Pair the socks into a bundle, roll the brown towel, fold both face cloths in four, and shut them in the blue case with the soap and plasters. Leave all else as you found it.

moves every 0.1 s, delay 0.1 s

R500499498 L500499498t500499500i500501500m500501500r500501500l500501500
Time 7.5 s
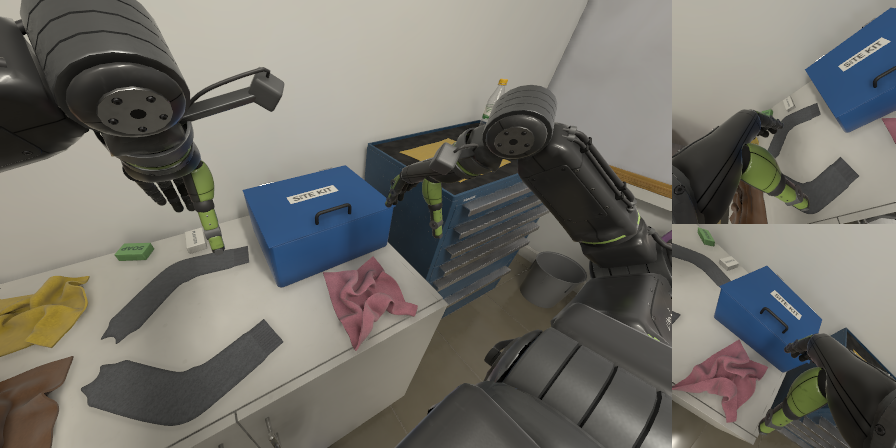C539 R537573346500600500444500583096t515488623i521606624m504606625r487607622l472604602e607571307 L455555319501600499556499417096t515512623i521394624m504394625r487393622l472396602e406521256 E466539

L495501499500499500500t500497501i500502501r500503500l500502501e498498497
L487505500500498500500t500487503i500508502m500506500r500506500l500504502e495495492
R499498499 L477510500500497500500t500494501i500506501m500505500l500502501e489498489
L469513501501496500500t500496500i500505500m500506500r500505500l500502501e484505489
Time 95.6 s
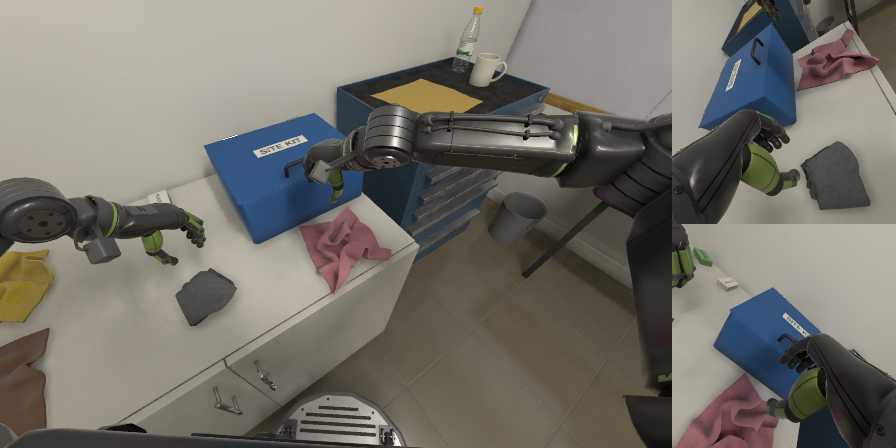C549 R493587352488598515437481575054t515512624i521581625m504582625r487582622l472584610e588540304 L424606323500600500444500417040t515481624i521426625m504426625r487425622l473423609e367551242 E503549

R495499498 L496499495 B500500492
R496499498500499501500 L496499496500499500500 B500500493
R496498499501499501500 L497498496500499500500 B500500495
R497499499 L498498497500499500500 B500500496
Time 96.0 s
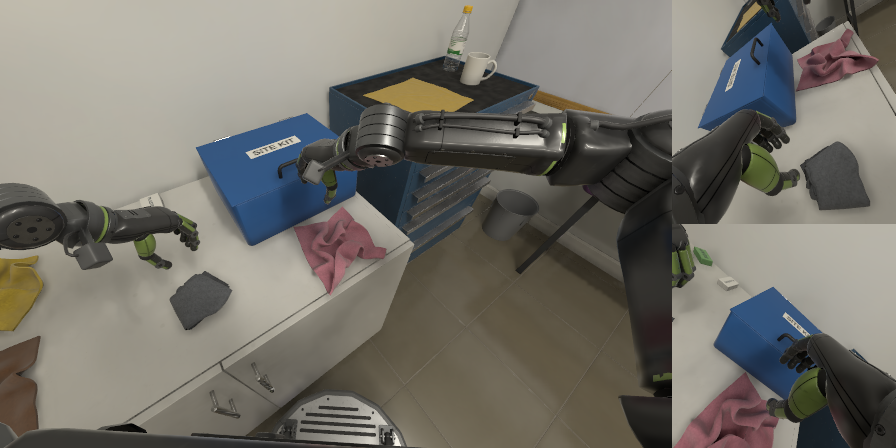C549 R490587352488598515435481574054t515512624i521581625m504582625r487582622l472584610e586540305 L422606322500600500445500416040t515481624i521426625m504426625r487425622l473423609e367549239 E503549

R499499499500499500500 B500500497
R500499499 L500499498
hold
hold
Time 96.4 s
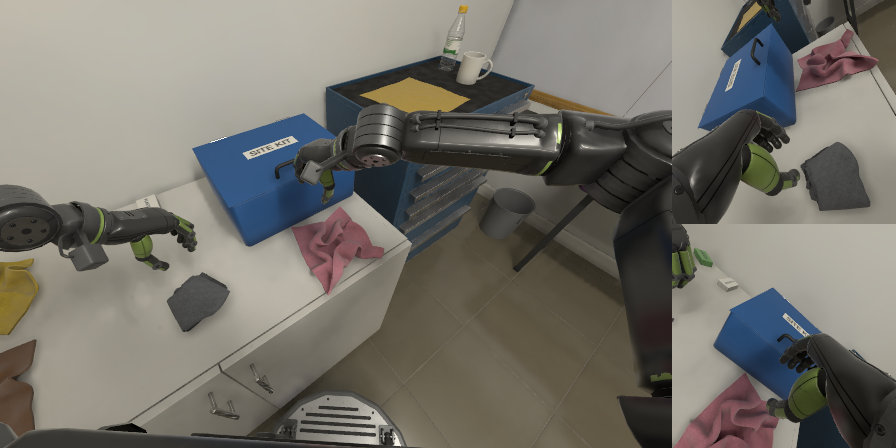C549 R489587352487598515434480573054t515512624i521581625m504582625r487582622l472584610e585540305 L421606321500600500446500416040t515481624i521426625m504426625r487425622l473423609e367549238 E503549

R500494501502501502500t500502500i500498500m500498500r500498500l500499500
R498490505505503504500t501506500i500497500m500499500r500495500l500495500
R496488509507504506500t500505500i500495500m500496500l500497500
R493488513508505507500t500508499m500498500r500495500l500494500
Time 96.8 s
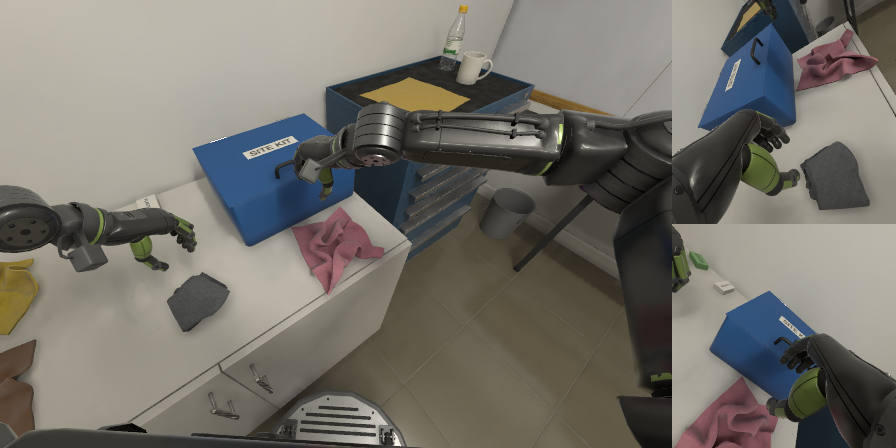C549 R488585353485597518437476574051t515514624i521580625m504581625r487580622l472582610e585541305 L421606321500600500446500416040t515481624i521426625m504426625r487425622l473423609e367549238 E503549

R490490518509505507500t501518497i500491499m500494499
R487494522509504507500t500503500i500496500m500495500r500497500
R485499524508502507500r500498500l500498500
R484502526508501506500t500498501i500500501m500500501r500498500e485517506
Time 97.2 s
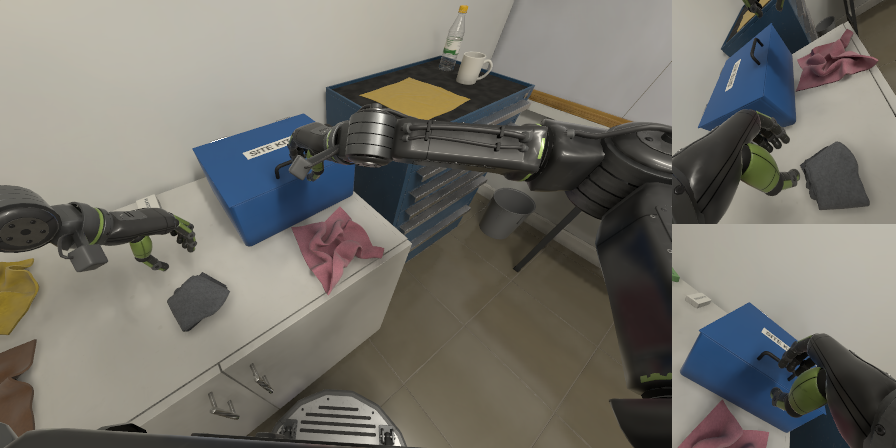C549 R483581362477592531445461574031t516528623i521572624m504575625r487575622l472577610e582545307 L421606321500600500446500416040t515481624i521426625m504426625r487425622l473423609e367549238 E503549

R483508525507500505500t500497500i500502500e482516506
R484512524506500504500t500503500i500499500m500499500
R487511519504500503500t500498500
R491508514503500502500m500498500
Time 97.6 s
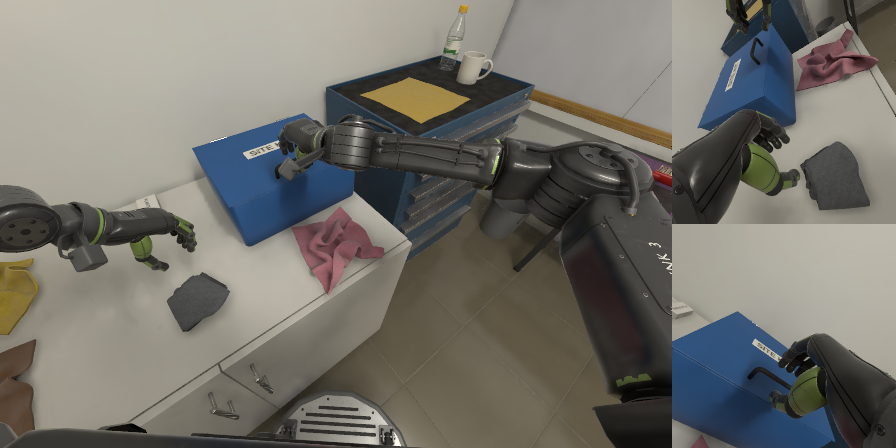C549 R476584374471587540449450570036t515523624i521573625m504574626r487573622l472575610e575552309 L421606321500600500446500416040t515481624i521426625m504426625r487425622l473423609e367549238 E503549

R496504507
hold
hold
hold
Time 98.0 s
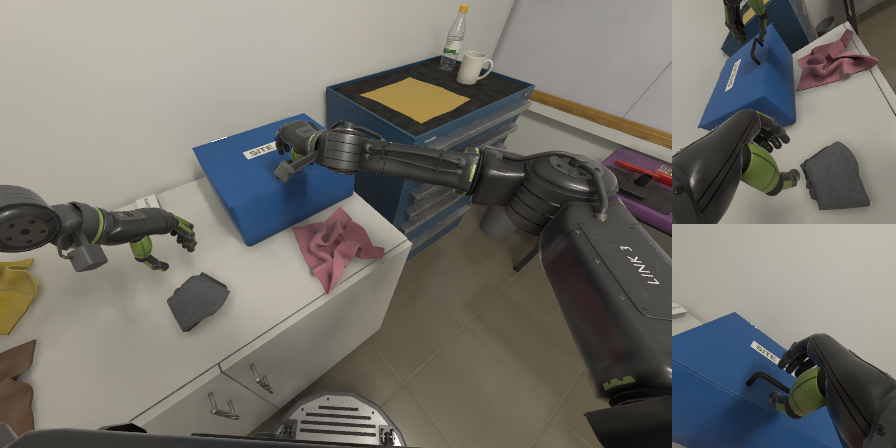C549 R473587378469585542450448569035t515522624i521572625m504573626r487573622l472575610e571555310 L421606321500600500446500416040t515481624i521426625m504426625r487425622l473423609e367549238 E503549

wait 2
R502499499
hold
R502498499
hold
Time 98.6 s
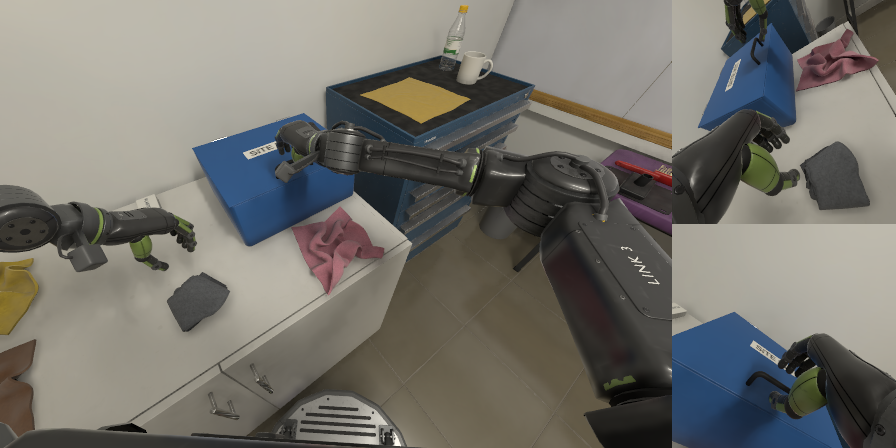C549 R474587378469585542450448569035t515522624i521572625m504572626r487573622l472575610e571556310 L421606321500600500446500416040t515481624i521426625m504426625r487425622l473423609e367549238 E503549

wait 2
R500502501
R499505503m500499499l500499500
R498508505m500499500
R497509506i500501500r500499500
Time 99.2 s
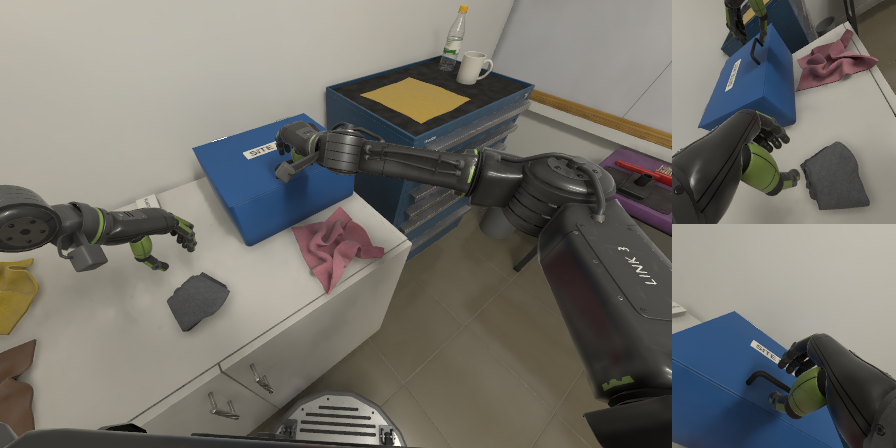C549 R473588379469585542450448569035t515522624i521572625m504572625r487573622l472575610e571556310 L421606321500600500446500416040t515481624i521426625m504426625r487425622l473423609e367549238 E503549

R496510506t500504500i500498500m500499500
R496509506t500499500i500501500
R498507505t500503500i500498500
R499504503t500499500i500500501m500501500
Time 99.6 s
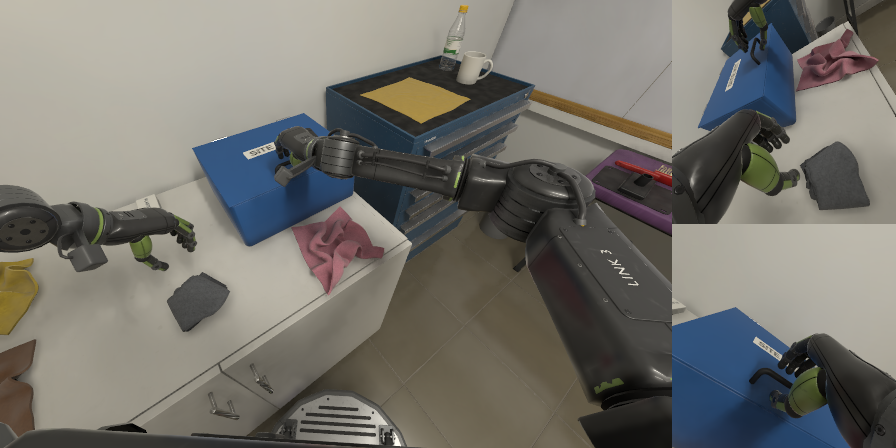C549 R471592382469585542450448569033t515523624i521571625m504571625r487572622l472575610e567559310 L421606321500600500446500416040t515481624i521426625m504426625r487425622l473423609e367549238 E503549

R500501501
Ri500501500
hold
hold
Rt500499500i500499500r500498500l500497500
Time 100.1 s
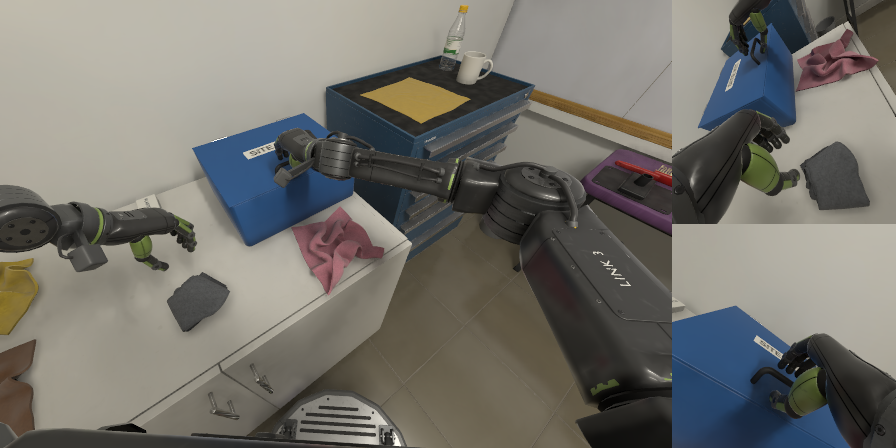C549 R471594383469585542450448569034t515523624i521572625m504572625r487572622l472575610e566560310 L421606321500600500446500416040t515481624i521426625m504426625r487425622l473423609e367549238 E503549

Rt500505500i500496500m500499500
Rt500502500i500498500m500497500
Rt500507499i500496499
Rt500501500i500498500m500496500r500497500l501498500
Rt500504499i500497499m500499499
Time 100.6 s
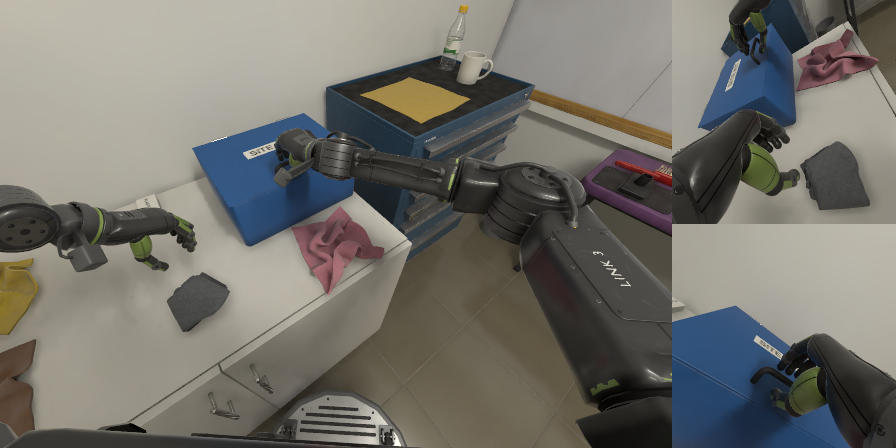C549 R471594383469585542450448569026t515527624i521568625m504569625r487570622l472572610e566560310 L421606321500600500446500416040t515481624i521426625m504426625r487425622l473423609e367549238 E503549

Rt500497501i500501500m501500500r500498500
Rt500505500i500498500m500499500
Rt501512497i500495499m500496499
Rt500499500i500501500m500501500
Rt500496501i500502501m500501501r500498500l500497500
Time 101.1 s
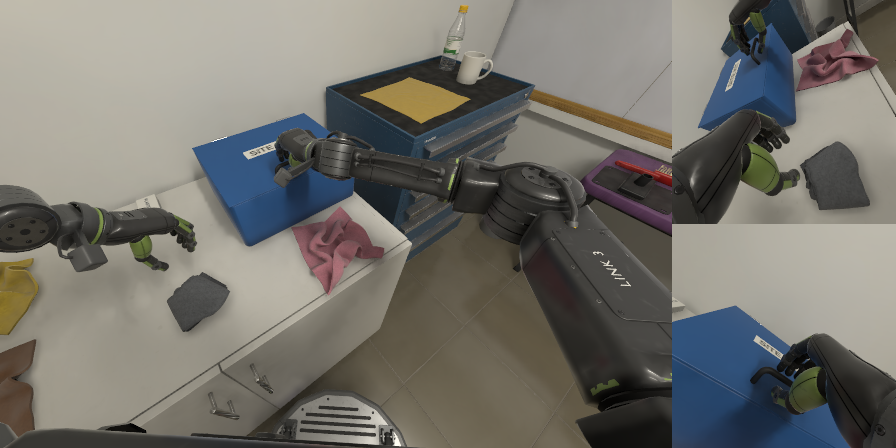C549 R471594383469585542450448569018t515532623i521565625m504567625r487567622l473570610e566560310 L421606321500600500446500416040t515481624i521426625m504426625r487425622l473423609e367549238 E503549

Rt500498501i500501501m500501501
Rt500499501m500497501
Rt500505499i500497499m500498499
Rt500500501i500497500m500496500r500498500l500498500
Rt500504499m500498499
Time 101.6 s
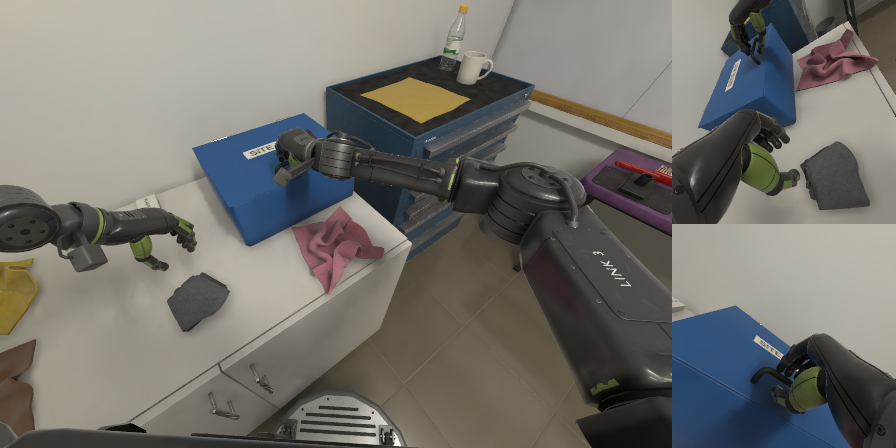C549 R471594383469585542450448569018t515532624i521564625m504565625r488565622l473567610e566560310 L421606321500600500446500416040t515481624i521426625m504426625r487425622l473423609e367549238 E503549

Rt500499500m500498500
Rt500499500
Rr500498500l500498500
Rt500504499i500497499
Rt500501500i500498500m500498500r500498500
Rt500506498i500497499
Rt501513496i499493498m500496499
Rt500500501i500499500m499500500
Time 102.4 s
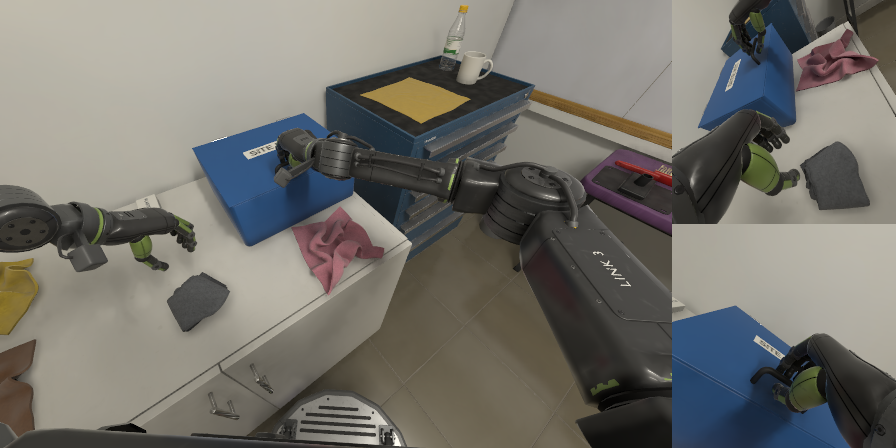C549 R471594383469585542450448569012t515534623i521560625m504562625r488561622l473564610e566560310 L421606321500600500446500416040t515481624i521426625m504426625r487425622l473423609e367549238 E503549

Rt500503499i500498499m500499499r500495500l500495500
Rt501507497i500495498m500499499
R501499499t501510496m500498499
Rt502516494i499491497m500496499r500496499
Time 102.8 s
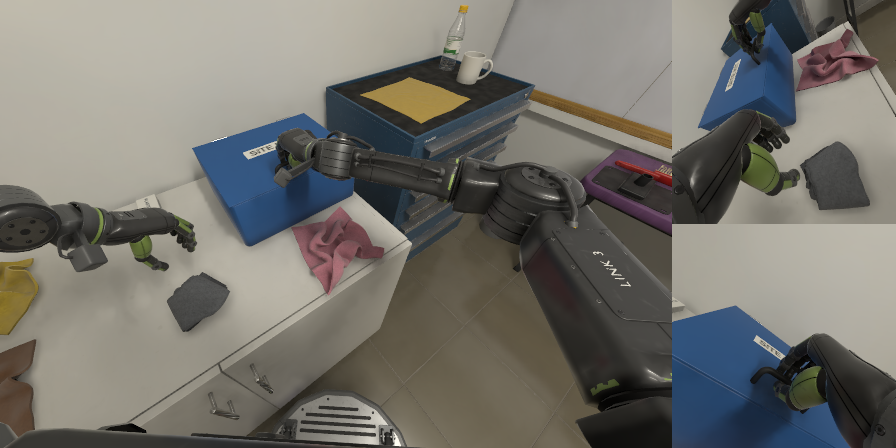C549 R471594383469585542450448569006t516538622i521558624m504560624r487558622l472560610e566560310 L421606321500600500446500416040t515481624i521426625m504426625r487425622l473423609e367549238 E503549

Rt502521490i499488495m500495498r501495498
Rt503524489i499487495m501495498r501494498
Rt503525488i500485494m501494498l500499500
Rl500498500
Rt503525488i500485494m500494498
Rm500493498l500498500
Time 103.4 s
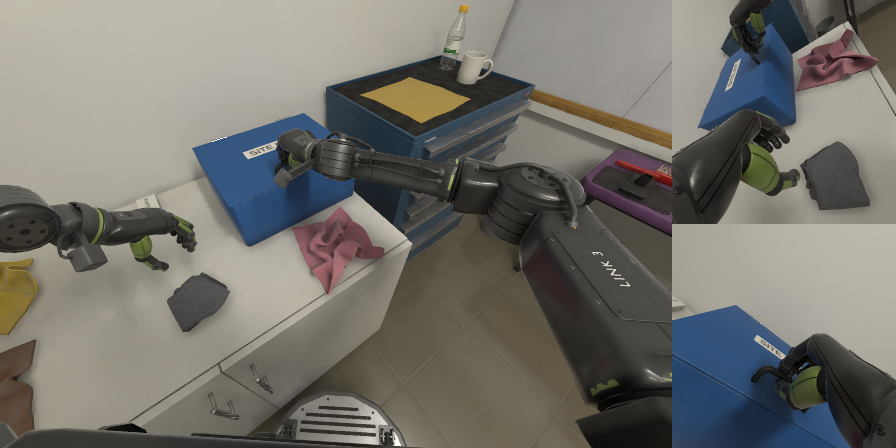C549 R471594383469585542449448569001t516541622i521556624m505557624r488557622l472557610e566560310 L421606321500600500446500416040t515481624i521426625m504426625r487425622l473423609e367549237 E503549

Rt503526488i498485494r500494497
Rt503526487i498484494m500493497l500498500
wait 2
Rt503527487i499483493m500492497r501494498l501497499
R501496498
R501492499
R500487500499500499500l500500499
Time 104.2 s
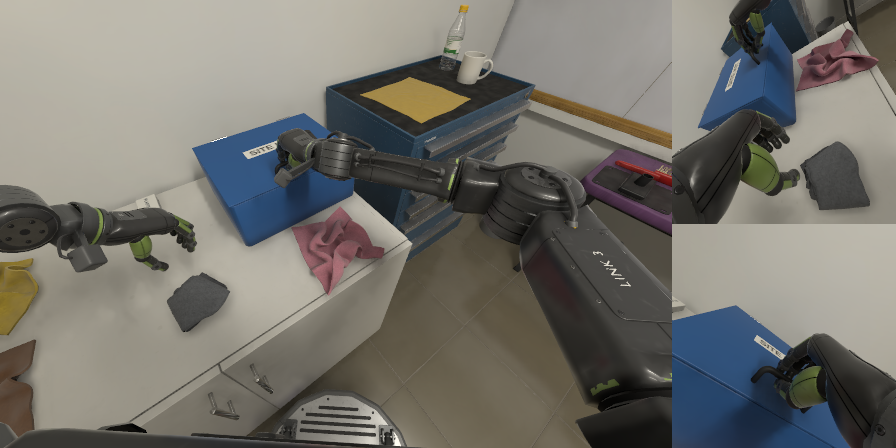C549 R471594383469585542449448569000t516541622i523555625m504556624r487557622l473554609e566560310 L421606321500600500446500416040t515481624i521426625m504426625r487425622l473423609e367549237 E503549

R499482500498500499500
R499479501498500499500e493477502
R499478502498500498500
R498477503498501498500m501493496l500501501
